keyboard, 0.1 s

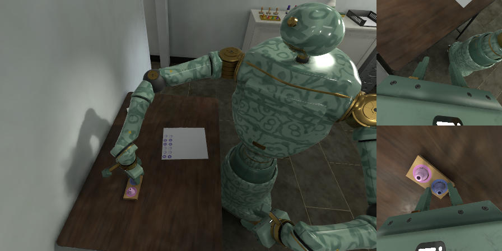R -213 778 402, -2 100 0, -76 -1 65, 40. L 236 707 223, -35 79 51, 82 0 57, 50. Base. Camera 816, 2 73 68, 100 -3 0

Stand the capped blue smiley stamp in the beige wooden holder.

R> r10 w1
